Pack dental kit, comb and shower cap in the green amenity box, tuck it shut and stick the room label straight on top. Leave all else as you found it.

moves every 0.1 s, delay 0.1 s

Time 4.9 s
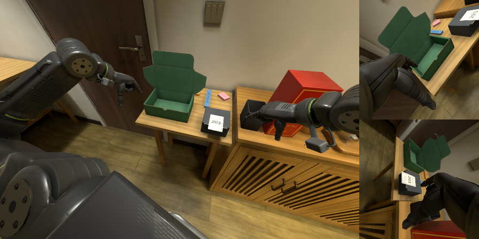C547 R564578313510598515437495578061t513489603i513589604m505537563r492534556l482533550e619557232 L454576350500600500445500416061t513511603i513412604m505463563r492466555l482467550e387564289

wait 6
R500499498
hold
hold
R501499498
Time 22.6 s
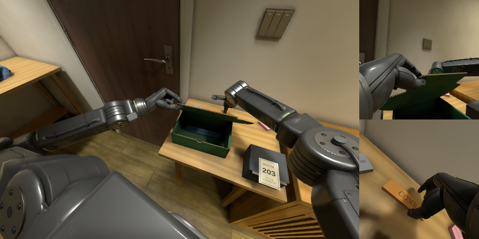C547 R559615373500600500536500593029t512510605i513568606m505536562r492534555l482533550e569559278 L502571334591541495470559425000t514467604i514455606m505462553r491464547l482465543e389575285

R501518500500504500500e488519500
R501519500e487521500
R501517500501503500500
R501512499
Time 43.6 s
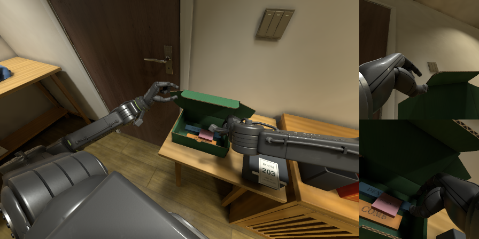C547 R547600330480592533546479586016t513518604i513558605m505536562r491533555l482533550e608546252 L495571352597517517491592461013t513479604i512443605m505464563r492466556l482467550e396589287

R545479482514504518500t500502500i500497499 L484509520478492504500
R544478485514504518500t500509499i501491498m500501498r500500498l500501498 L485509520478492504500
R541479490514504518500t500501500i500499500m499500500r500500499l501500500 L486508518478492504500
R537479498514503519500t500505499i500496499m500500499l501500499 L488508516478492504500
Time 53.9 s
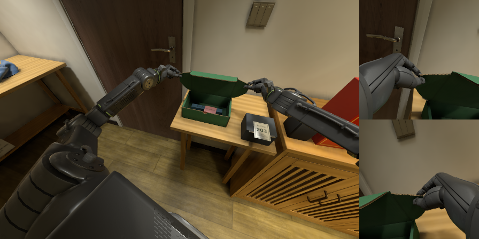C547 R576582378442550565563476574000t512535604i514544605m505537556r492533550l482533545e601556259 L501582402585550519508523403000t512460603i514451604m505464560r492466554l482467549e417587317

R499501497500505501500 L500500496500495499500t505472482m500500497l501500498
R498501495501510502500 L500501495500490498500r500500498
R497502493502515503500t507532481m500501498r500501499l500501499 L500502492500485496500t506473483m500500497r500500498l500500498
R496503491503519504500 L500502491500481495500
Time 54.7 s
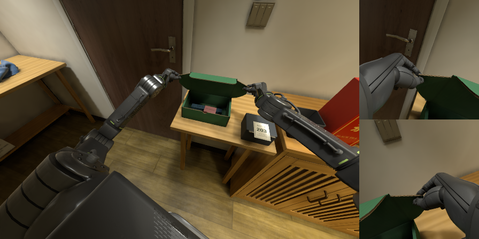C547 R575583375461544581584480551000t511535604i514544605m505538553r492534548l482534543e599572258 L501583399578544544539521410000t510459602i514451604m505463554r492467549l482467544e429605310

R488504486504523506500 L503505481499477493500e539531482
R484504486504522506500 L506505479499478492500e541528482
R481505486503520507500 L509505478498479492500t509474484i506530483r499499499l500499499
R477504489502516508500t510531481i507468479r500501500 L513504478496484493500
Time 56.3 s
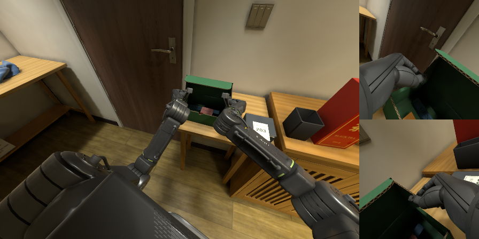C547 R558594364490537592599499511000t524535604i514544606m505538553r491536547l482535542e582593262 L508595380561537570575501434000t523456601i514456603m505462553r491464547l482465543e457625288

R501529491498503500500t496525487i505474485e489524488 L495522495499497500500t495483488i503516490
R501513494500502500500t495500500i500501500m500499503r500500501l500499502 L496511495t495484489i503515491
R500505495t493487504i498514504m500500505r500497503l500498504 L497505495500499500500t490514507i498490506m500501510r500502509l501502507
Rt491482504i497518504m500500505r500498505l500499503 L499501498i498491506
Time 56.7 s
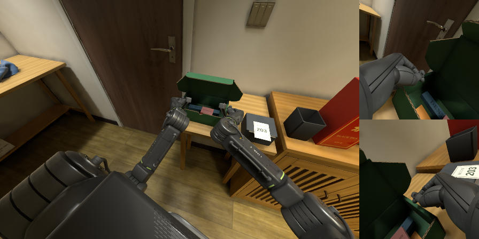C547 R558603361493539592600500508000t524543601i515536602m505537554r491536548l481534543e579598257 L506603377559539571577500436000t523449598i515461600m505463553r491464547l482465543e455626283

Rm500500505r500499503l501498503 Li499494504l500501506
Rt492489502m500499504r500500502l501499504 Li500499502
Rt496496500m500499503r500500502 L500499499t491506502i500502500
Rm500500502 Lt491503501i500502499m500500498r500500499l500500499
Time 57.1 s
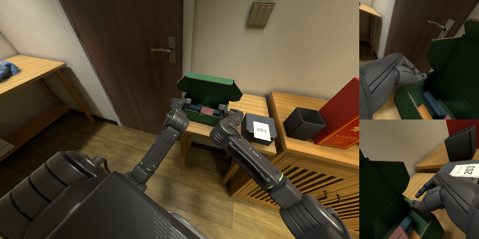C547 R558603361493539592600500508005t515527604i513552606m505537561r491534552l482532548e579598257 L506603377559539571577500436000t522456603i514457605m505463563r491466555l482467550e456626283

Rr500500502 Lt492502500m500500497r500500498l501500498
R500500500r500500502e496504499 L500500500t492503500i499501500
R500499495e494509495 Li499501500m500500497r500500498l501500498
R499498488t499499501i500501500e493515490 Li499500500r500499498
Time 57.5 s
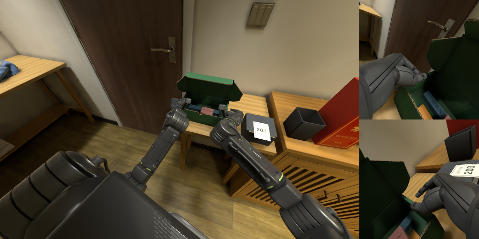C547 R558603361493539592600500508006t513526604i513553606m506537562r491534555l482532550e578599257 L506603377559539571577500436000t522457602i514458605m505463560r491466553l482467548e455626283

R499495483499498498500t500493501i500507500e497517485 Lt493503500m500500498l500500498
R501491481497495495500t500488500i500512499e502515484 Lt493503500l500499499
R505486484495491492500t500484500i500516500e511506486 Lr500500499
R508483489493487489500t500483500i500517500 Lt493503501i498499501
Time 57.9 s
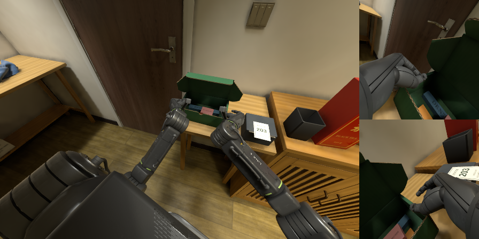C547 R558601356491541591599497511019t513518605i513561605m505537562r491534555l482532550e578604252 L506603377559539571577500436000t522458601i514458605m505463558r491465552l482466546e456626283

R510481493491485487500 Li498498501
R511480495491484486500 Lt494504501
R511479496490484485500 Lt494504500
R511479496490483485500 Li497498500
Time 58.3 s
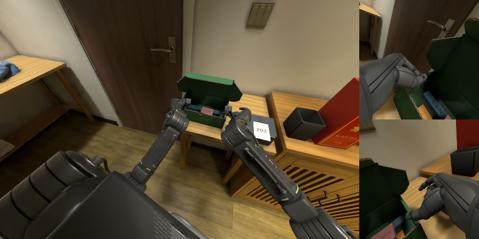C547 R561596353483552584595485528040t513504605i513575606m505537562r491534555l482532550e587599250 L506603377559539571577500436000t522458600i514458605m505463558r492465551l482466546e455626283

R510479496490483486500 Li497497500
R510479496491483486500e531468498
R510479496491483486500e531463499
R511479496490484486500 Lt495503501
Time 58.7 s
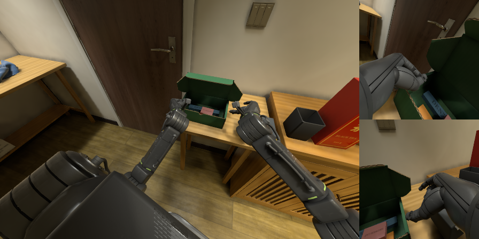C547 R564590352478564574584474548041t513503605i513576606m505537562r491534555l482532550e597590250 L506603377559539571577500436000t522459599i514458605m505463558r492465551l482466546e455626283

R509480497490484486500
R506481498490484486500 Lt497502500
R498484500490483486500
R489487504490484486500 Lt499493497i499509497
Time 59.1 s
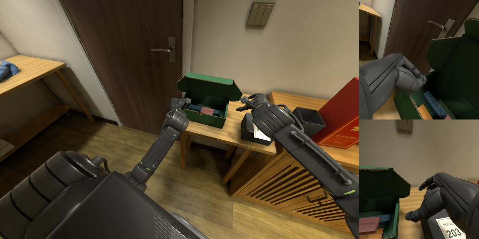C547 R566584351477576561569468565041t513503605i513576606m505537562r491534555l482532550e603579250 L506603377559539571577500436000t518462600i513454606m505463558r492465551l482466546e455626283

R476492508489484486500 Lt501481490i501521489m500500499l500500499
R464496512489485485500 Lt503474484i504528482m500500498r500499498l500500498
R455500515489485485500e476476534 Lt501483490i501520489m500500497
R450502517489485485500e470476536 Lt498491495i497510496r500500498l500499498
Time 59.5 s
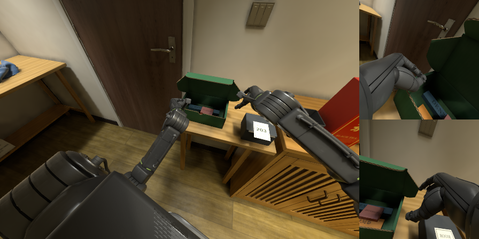C547 R558582354481586547550467580041t513503605i513576606m505537562r491534555l482532550e599572258 L506603377559539571577500436000t522459600i517457605m505463556r492465550l482466545e455626283

R448502518489485485500e465473537 Lt496501499i495500500m500500498r500499498
R446502518489485485500e461471536 Lt495505500i495497501m500500498l500499498
R446503518489485485500e457470534 Lm500499500l501500500
R446503518489485485500e452468532 Lt497512502i497498501m500500509r500502508l501502507
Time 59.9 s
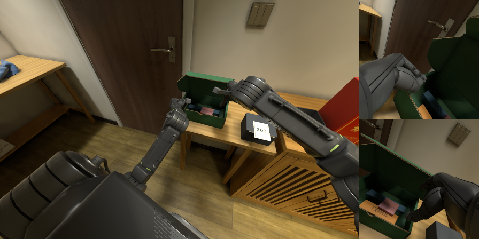C547 R542583360489594533530472591041t513503605i513576606m505537562r491534555l482532550e587562269 L506603377559539571577500436000t519462599i513454606m505463553r492464548l482465543e455626283

R451503516490487487500e453467527 Lt498510502i498500500
R458502513492489489500e457468521 Lt498508502i499502499e500500500
R471501508495493492500e469478513 Lt498505502i499502499r500500502
R485500504497496496500e482486506 Lt498502502i499502500
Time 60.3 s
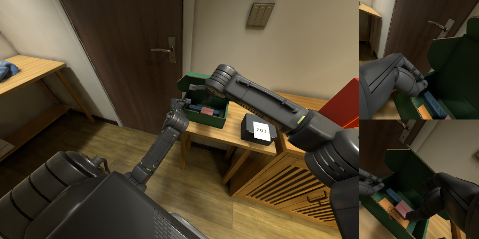C547 R526585365500598521512480597041t513503605i513576606m505537562r491534555l482532550e573552277 L506603377559539571577500436001t516473602i513454606m505463562r492466555l482467550e456626283

Re492495503 Li499502500
Lt500494499i501510497m500500499r500500499l500500499
Lt502480493i504523489m500500497r500500498l500500498
Lt503471486i506530480r500500498
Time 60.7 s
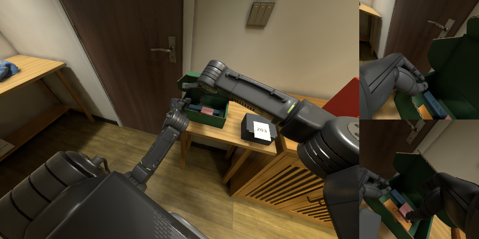C547 R524585366502598519510481598041t513503605i513576606m505537562r491534555l482532550e571550278 L506602377559539571577500436000t515471603i515461604m505463562r492466555l482467550e456626283

Lt503473487m500500497r500500498l501500498
R500499496t500502500i500497500 L500497499t502478489i504521486
R499499490501500500500t500508500i500491500 L499490498t502488494i502509494m500501500
R501500485502501502500t500510500i500489500e515497494 L494481501502502501500t500504500i498489502m500500503r500500502l500500501
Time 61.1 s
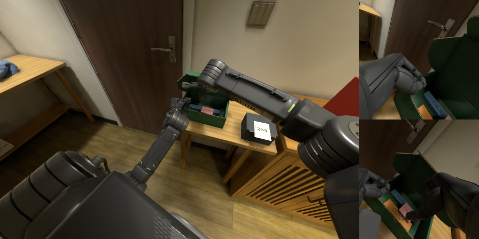C547 R524584366502598519510481598039t513504605i513574606m505537562r491534555l482532550e572550277 L506602377559539571577500436000t513468602i515462604m505463559r492466553l483467548e456626283

R512501483505505506500t500509500i500489500e526501490 L482470510505506503500t500514502i498478503m500500504r500500502e479490518
R525503483509508510500t500508500i500490500e536507485 L470463519508510506500t499515502e462485526
R535505485511511513500t500509500i500494500 L463461525510512507500t500510502i499487501r500500502l500500502e451483531
R540505487513512514500t500503499i500494499 L465464525510512507500r500500501
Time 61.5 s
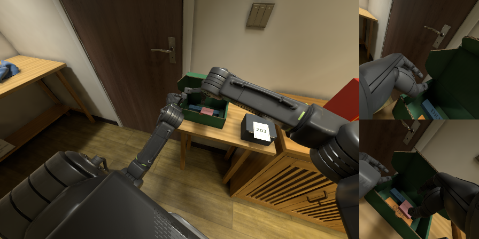C547 R528586361496597526517475595021t513515605i513560606m505537562r491534555l482532550e582552273 L500594381562538569572507431015t513480603i513442607m506463563r492466554l483467549e446623290

R541505488513512515500i500498500 L477475516t500500501
R542506488513512515500t500501500 L488486507
R542506488513512515500t501513498i502489497m500500499r500500499l500501499 Lt500498500
R542506488513512515500t500502500i499500500m500500501r500500501l500500501
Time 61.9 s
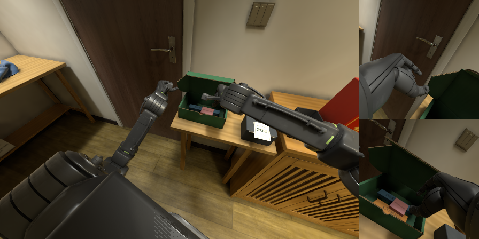C547 R541587358485590541534466587016t513519604i513557606m506537562r491534555l482532550e595561264 L493586387566536566565515426017t513481604i513440606m506463563r492466555l482467550e438619294

R539505490513512514500t499500500i499503500m500500501r500500501l500500501e524527472
R536505491513513514500t499496501e519524475
R531503494513514514500 Lt499499500
R527501496513514515500
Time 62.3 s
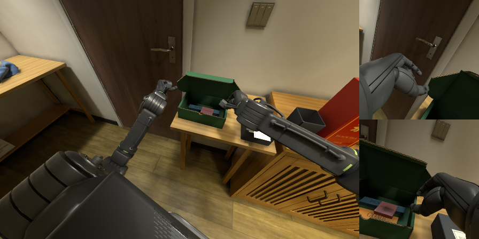C547 R553589355478580556552461576013t513521604i513557605m506537563r491534556l482533550e602569255 L492586387566536566565516426016t513480604i513440606m506463563r492466555l482467550e438619294

R522499500512515514500
R519498502512515514500
R515498503511516514500
R514497503511516514500
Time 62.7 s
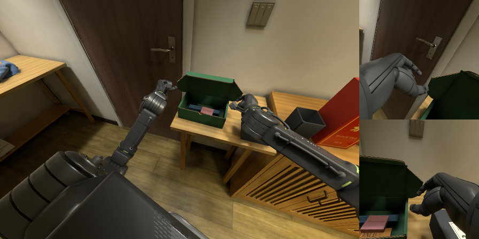C547 R561588356476567570570462560014t513521605i513558605m506537563r491534556l482533550e602577252 L493586387566536566565516426015t512479604i513440606m506463563r492466555l482467550e438619295

R513496504511516514500
R513496504511516514500e489516502
R513496504511516514500e488515504
R513497504511516514500e487514504
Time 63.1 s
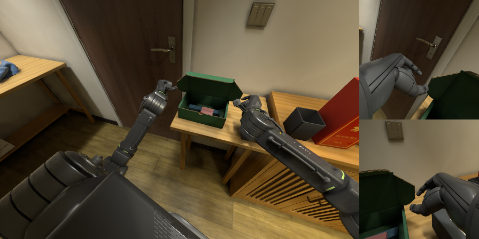C547 R565587358480554582585468542014t513521605i513558605m506537563r491534556l482533550e598583253 L493586387566536566565516426015t512479604i513440606m506463563r492466555l482467550e438619294

R513496504511516514500e486514505
R512497504511515513500e485513506
R511496503510513511500e486512505
R509497502508511509500e486513504
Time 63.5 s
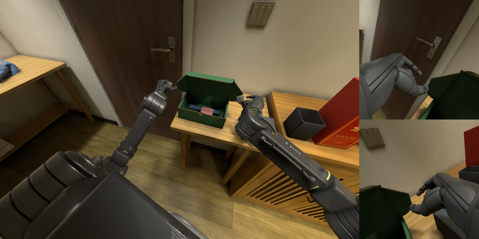C547 R570585360488541590595479523014t513521605i513558605m506537563r491534556l482533550e594588254 L493586387566536566565516426015t512479604i513440606m506463563r492466555l482467550e438619294

Re489510503 L500499499501501500500
hold
R501500499501501501500
L501499498500500500500
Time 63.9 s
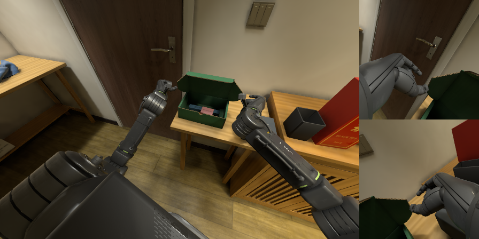C547 R572585361492536593598484514014t513521605i513558605m506537563r491534556l482533550e592590254 L492586387567536565565516425015t512479604i513440606m506463563r492466555l482467550e437619294

R500499499
hold
hold
hold
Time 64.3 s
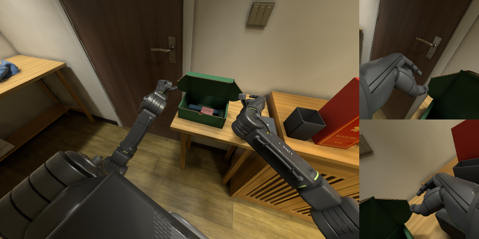C547 R572585361492535593598484514014t513521605i513558605m506537563r491534556l482533550e591590255 L493586387567536565565516425015t512479604i513440606m506463563r492466555l482467550e438619294

L500499499
L499499500
hold
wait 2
R498500502t500502500 L504499501t500501500i500503500
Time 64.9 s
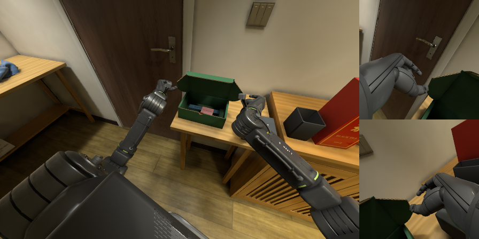C547 R572585361492535593598484514014t513521605i513558605m506537563r491534556l482533550e591590255 L492586387567536565565516425015t512479604i513440606m506463563r492466555l482467550e437619294

R496500505t500504499i500498500 L508499503
R492500511499500500500t501515496i502487497m500500498r500500498l501500498 L513498507t501492499i501511498m500500499r500500499l500500499
R489500515t500501500i500498500m500499500r500500499l501500500 L517498510499500500500t500499501i499501500r499500500l500500499
R488500516499501500500t501510497i501490497m500500499r500500499l500500499 L518497511t500499500i500502500r500500501
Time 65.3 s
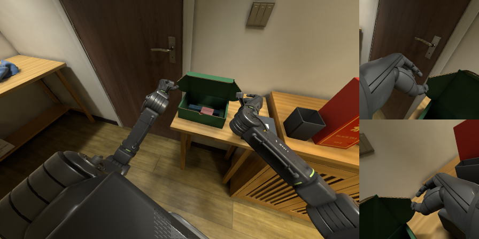C547 R570585364492536593598484514001t513530603i514550604m506537562r492534555l482533549e588590257 L496586389567536565565516425008t513476604i513447605m506463562r492466555l482467550e441619297

R489499514t500494502i499505502m500500501r500500501l500500501 L517498510t499500501i499496501r500500501l500500501
R493499509 L512498506t500499500m500500501
hold
hold
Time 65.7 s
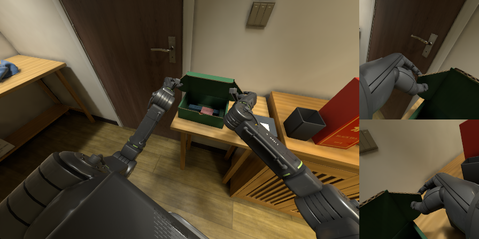C547 R567585368493537593598484514008t513525604i513554606m506537563r492534555l482533550e584589261 L500586392567536565565515425010t513476604i512443606m506463563r492466556l482467550e445618300

Rt499503500i500496500 Lt500497500i501505500
Rt500506500i501494500 Lt500495500i501507500
Rt500506500i501493500 Li501508500
Rt500505500i501493500 Lt500496500i501508499
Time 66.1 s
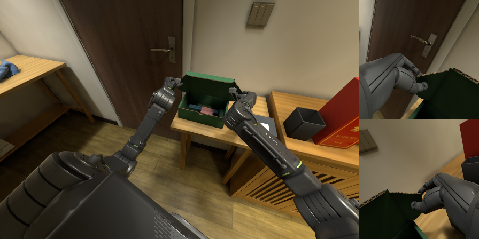C547 R567585368493537593598484514001t513529605i513549606m506537563r492534556l482533550e584589261 L500586392567536565565515425003t513472604i513449607m506463563r492466556l482467550e446618300

Rt500505500i501494500 Lt500496500i501507499
Rt500505500i500496499 Lt500496500
R499499498500500501500i500499499 Lt500496500i500503499
R497499498499501502500t501513495i502485494m500500499r500500499l500500499 L502499497499499499500t500495500
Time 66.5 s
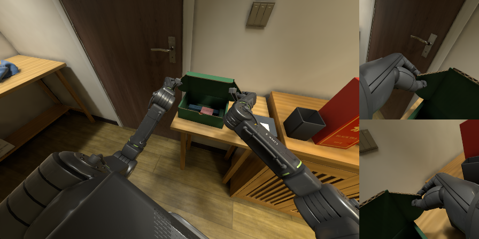C547 R567585368493537593598484514000t513531606i514545606m506537563r492534556l482533550e584589261 L500586392567536565565515425000t513469605i514455606m506463563r492466556l482467550e446618300

R494500498499502504500t503527487i505474487m500500497r500500497l500500498e495498504 L504499495497498498500t501488496i502514495m500500499r500500499l500500499
R490500498499503506500t505536478i507468479l501500498e491498507 L509499492495497497500t503477488i505526486m500500497r500500497l500500498e512501502
R486499498498504507500i507471480m500500497l501500498 L512498490494496496500t505469481i508536477l501500498
R483499499498504507500t505534479i507470479m500500497r500500498l501501498 L515498490494497495500i508534477m500500497l501500498
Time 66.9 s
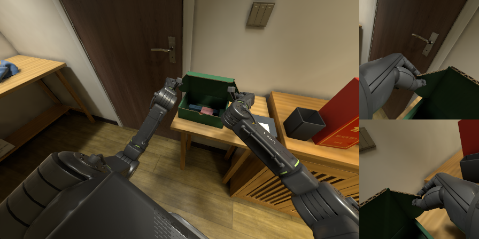C547 R564586368493537592599490511000t512534604i514543605m506537560r492534553l483533548e582589262 L502586391566538565567510427000t513467604i514457605m506463560r492466554l482467549e449618300

R481498501499502507500t505531481i507468479r500500498 L517497491495498495500t505468481m500500497r500500498l501500498
R480499503500501506500m500500497r500500498l500500498 L519498492496499496500r500500498
R480499505500500505500e487493511 L520498492497500497500m500500497r500500498l500500498
R482499505500501504500m500500497r500500498l500500498e490489511 L519498494498500497500
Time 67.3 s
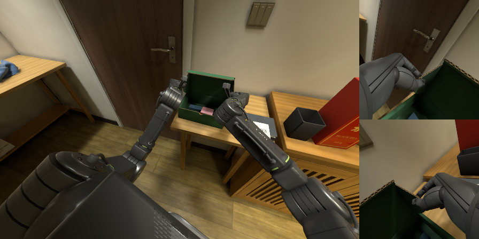C547 R559585369494538592600497508000t514534604i514544606m506537556r492534551l482533546e577588265 L507585388565538566570503429000t514466604i514456606m506463557r492466551l483467547e455619300

R484499505e492488511 L517498495498500498500t503469482m500500497r500500498l500500498
R489499504t503530482i508465477m500500498r500501498l500501498e494492507 L513498497
Re496496504 L509499497499501499500t501471483i508537476m500500498r500500498l500499498
hold
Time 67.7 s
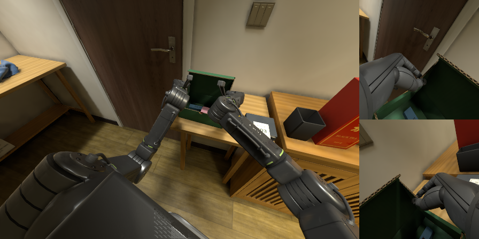C547 R556585370495538592600499505000t515535604i513546606m506537554r492534549l482534544e575585268 L510585388564538566572501430000t515466604i513453606m506463554r492467549l482467545e459619300

hold
Rt501530483m500501499r500501499l500501499 Lm500499499r500499499l500499499
hold
R495501499 L505500497
R495503497501498501500e497507498 L504502495
R493507494e493517494 L503507492t500471484i509539475r499499499
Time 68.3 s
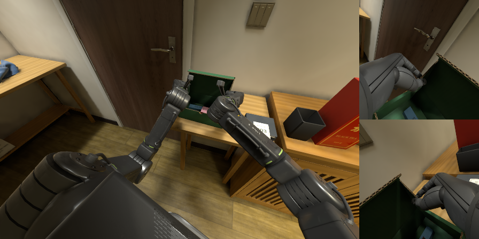C547 R556585370496538592600499505000t515535604i513546606m506538553r492535547l482535543e575586268 L510585388564538567572500431000t515466604i513453606m506462553r492466548l482465543e460619300

R492512490t500530482i508463476r499501499e487528489 L501512488500504499500
R491517487e485533485 L499517485
R490522485500498501500e487531483 L498521483
R491526485e491527484 L497525484
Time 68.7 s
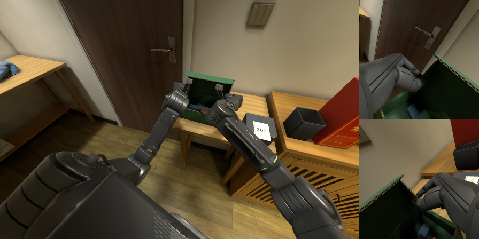C547 R554589367496537593600499505000t513535604i514546606m506538553r491536547l482535543e571595264 L509589384565537566571501430000t513465604i513453607m506462553r491465547l482465543e457622295

R493527486 L496527486
R496527487499499501500t502529484 L493527489499501500500
R499526489498500501500e495517486 L491526492498500501500t502473485r500499500e486505483
R502523491498502501500e493516488 L490523495498499501500e488503487
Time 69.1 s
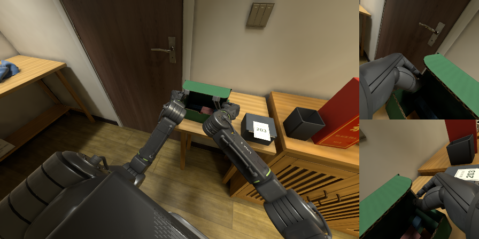C547 R553597362497537593600499504000t513534604i514546606m506538553r491536547l482535543e570602260 L507597380565537566571501430000t512465603i513453607m506462553r491465547l482465543e452624288

R505519492498502500500e492514489 L490519498498498501500
R505513495499502500500e494510493 L492513499
R503508497t504530482 L495507499
L498504499499500500500t504471484i508537475
